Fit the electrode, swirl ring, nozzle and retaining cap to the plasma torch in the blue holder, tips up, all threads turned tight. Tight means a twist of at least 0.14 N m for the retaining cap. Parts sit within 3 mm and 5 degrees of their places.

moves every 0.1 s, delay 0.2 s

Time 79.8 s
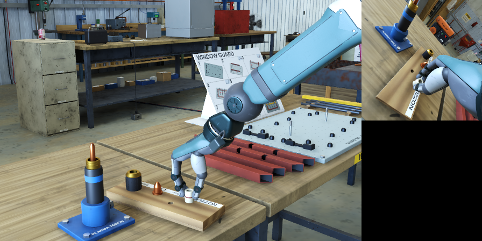C515 R505592455500600500418500557013t515532625i522560626m504560625e591492399

hold
Ri500496499
R500498500
R500488500
R499475499
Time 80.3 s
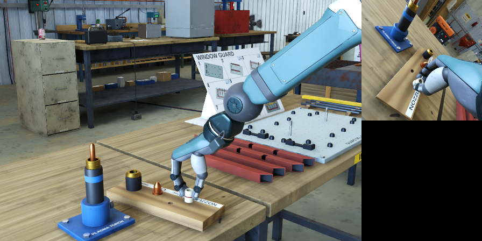C515 R505592455500600500418500557013t515532624i521561625m504560625e591492399

R495464498500499500500
R490458497500498500500
R484457494500497500500
R478458492500496500500
R472462490500495500500
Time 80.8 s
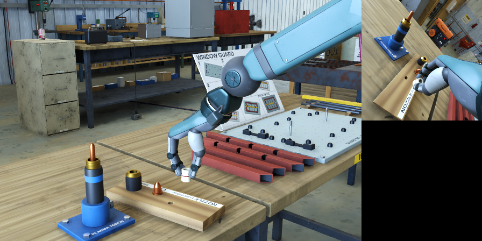C515 R503578454500600501417500556013t515532624i521560625m504560625e596490395

R467467488499495500500
R462472486499494500500
R459477485500494500500
R457483485500494500500
R456488484500494501500
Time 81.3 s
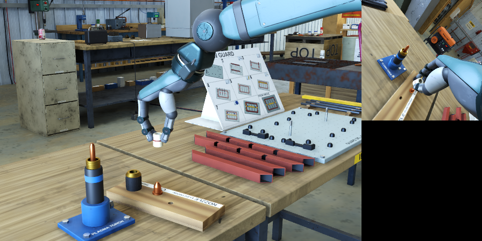C515 R485557448501600500412501547013t515532624i521560625m504560625e587493397

R456494483500494501500t500507498i500495498
R460498484500495501500t500508498
R468501488500496500500
R478502491500497500500t501508498i499495499
R489501495
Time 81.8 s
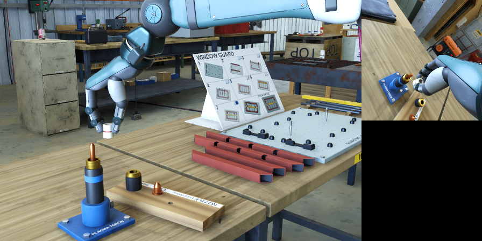C515 R464552441501600500407501538013t515532624i522560625m504560625e573499399

hold
R500500499500500501500
hold
R500500500
hold
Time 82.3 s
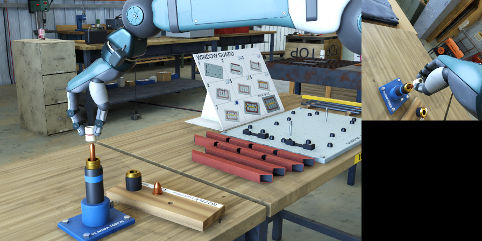C515 R458553438501600500406500535013t515533624i521560626m504560625e569502400

R501503501
R501507501
R501511501
R501513501
R501514500
R500515500
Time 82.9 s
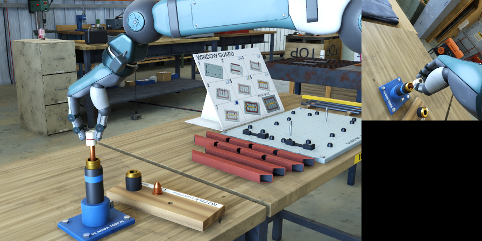C515 R458557439500600500407500535013t515533624i521560626m504560625e569502400

R500513500
R500511500
R500508500
R500506500
R500504500
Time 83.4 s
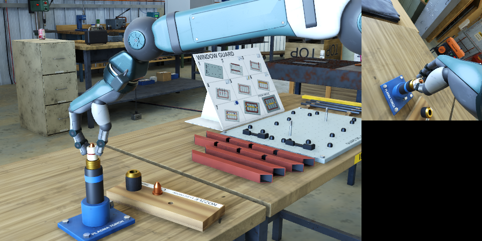C515 R458564439500600500407500535013t515533624i521560626m504560625e568503400

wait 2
Rt500504499i500497499m500499500
Rt500501500i500500501m500500501
Rt500498500i500502500m500502500
Rt500496500i500504500m500504500
hold
Rt500498500i500503500m500503500
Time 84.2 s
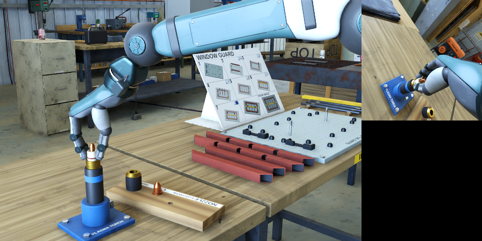C515 R458565439500600500406500535015t515531624i521562626m504561626e568503400

hold
hold
R502492502500501500500t500496500i500504500m500505500
R505480505
R515479513500503500500
R527491525500506500500
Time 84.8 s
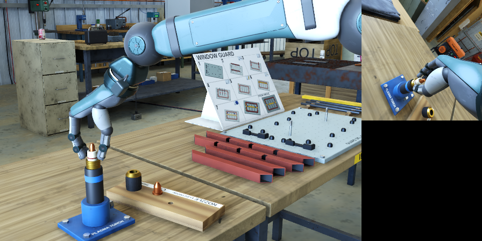C515 R458563439500600500407500536025t515527624i521567626m504567625e569502400

R534505532500508500500
R535514533500508500500
R534521532500508500500
R533527531500507499500
R530532529500507499500
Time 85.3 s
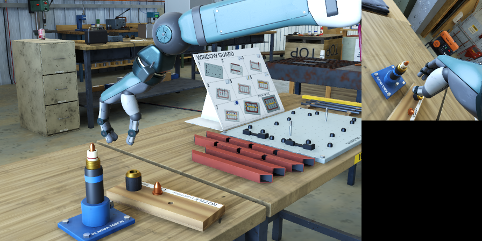C515 R474563453500600500412500547029t514525624i521569626m504570625e579497402

R525536525500506500500
R519536519500504500500
R512532512500502500500
R506522506500501500500
hold
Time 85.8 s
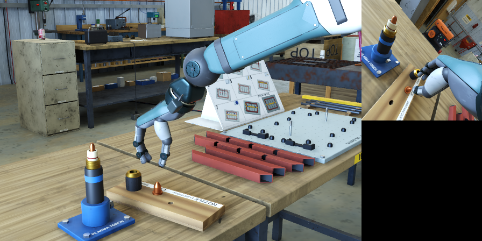C515 R487579465500600500417500556029t514525624i521569626m504570625e581497405

R501501501
hold
hold
R499506498t501503500i500497499m500499500
R498512497500499500500t501507499i500494499m500498500
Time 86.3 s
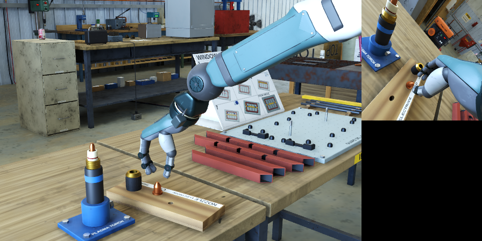C515 R488585466500600500418500557029t514525624i521569626m504570625e580498406

R498516497t501502500i500498500m500499500
R499516499t500505499i500497499m500498499
R500514499t500498500i500501500m500498500
R500510500
R500505500t500497501
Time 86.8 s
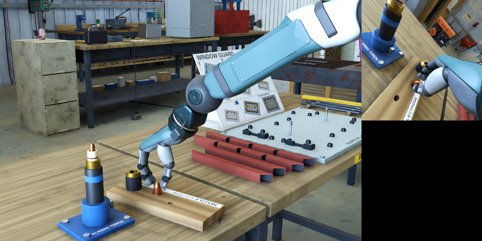C515 R487592465501600500417500556021t515530624i521564625m504568625e578499407

hold
hold
R500500500t500505500i500496500m500495500
Rt500506500
Ri500496500m500495500
Rt500505500i500496500m500495500
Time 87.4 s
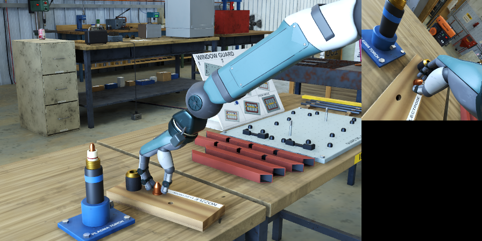C515 R487594465500600500417500556022t515528625i521565625m504565625e577500408

Rt500505500i500496500m500495500
Rt500500499i500498500m500495500
Rt500503499m500499500
Rt500507498i500497499m500499499
hold
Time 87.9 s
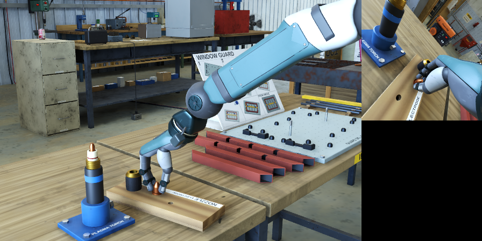C515 R487594465500600500417500556011t515532625i521560626m504558626e577500408

Ri500497499
Ri499496499m501498499
hold
hold
R500488500m500497499
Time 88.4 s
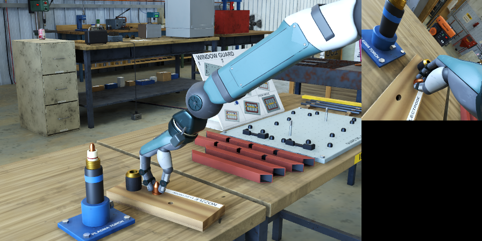C515 R487594465500600500417500556010t515534624i521560625m504559626e577500408

R499475499t501507499
R495464495500499500500t501507498
R491459491500497500500
R486456487500496500500
R482458483500496500500t500507498i500495498
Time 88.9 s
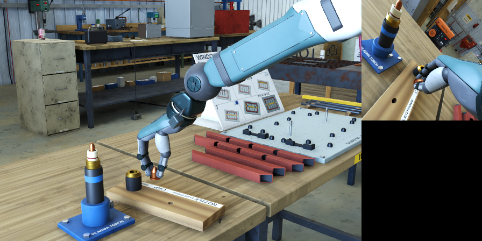C515 R486582464500600500417500555010t515535625i521560626m504558626e580498406

R478462480500495500500
R474467477500494500500t500508498
R471471474500494500500
R469475471500493500500
R469483470500493500500
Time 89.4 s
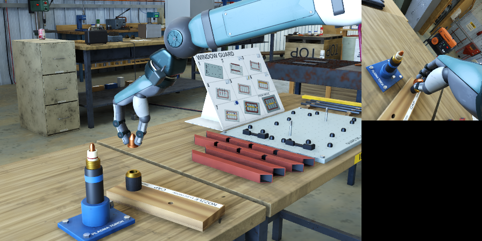C515 R474561454500600500412500547009t515535624i521560625m504559626e579497402

R470489472500494500500
R475495477500495500500
R482499483500496501500
R491500490
hold
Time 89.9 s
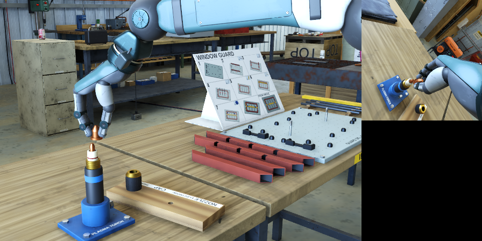C515 R459554440501600500407500536009t515535625i521560625m504559626e569502400

hold
hold
R501503500
R502507501
R501509501
R500509500
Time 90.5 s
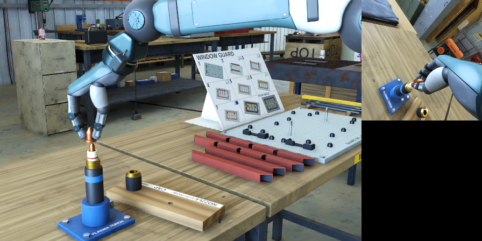C515 R458555439500600500407500536009t515535625i521560625m504559626e569502400

R500508500
R501506500
hold
hold
R500501500t501506498i500497499
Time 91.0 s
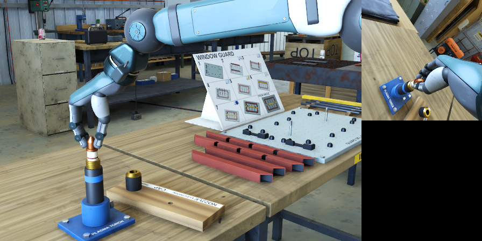C515 R458559439500600500407500536009t515535625i521560625m504559626e569502400

Rt500502500i500499500m500499500
R500500500t500499500i500501500m500501500
Rt500497500i500503500m500504500
Rt500496500i500505500m500505500
Rt500496500
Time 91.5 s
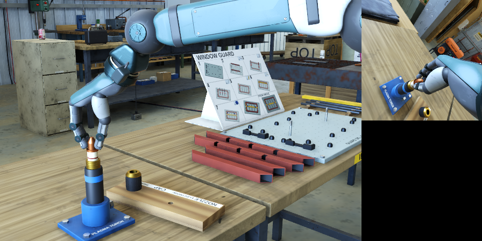C515 R458559439500600500407500536012t515533625i521561625m504559626e569502400

Ri500501500m500503500
hold
R500498501t500495500i500504500m500505500
R501486502t500484500i500516500m500516500
R503476507500501500500t500473500i500527500m500523500
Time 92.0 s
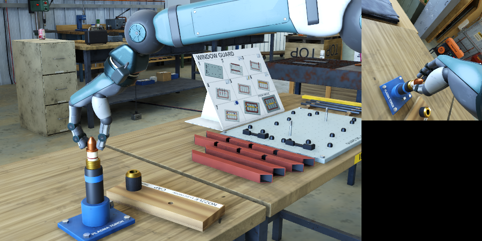C515 R458559439500600500407500536022t515528625i522565625m504566626e569502400

R510484522500504500500t500467499i500534499m500529501
R517501537499507500500t500474498i500526498m500527499
R519514543499508500500t500484498
R519522542500508500500
R518529540500507500500
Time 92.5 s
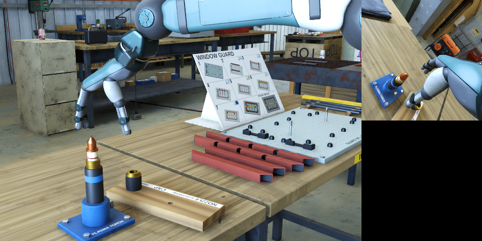C515 R463554450500600500410500543096t515492624i522604625m504601626e571502402

R517533537500507500500
R515536533500506500500
R513537528500505500500
R509534519
R505527511501501500500
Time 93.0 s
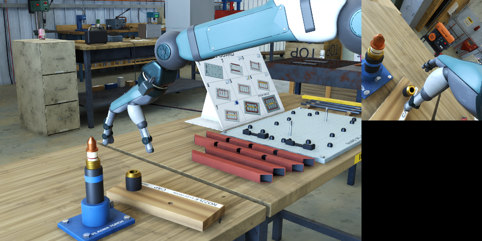C515 R472572469500600500416500554096t515488623i522606624m504606625e572503409

R502515504
hold
R501500501
hold
hold
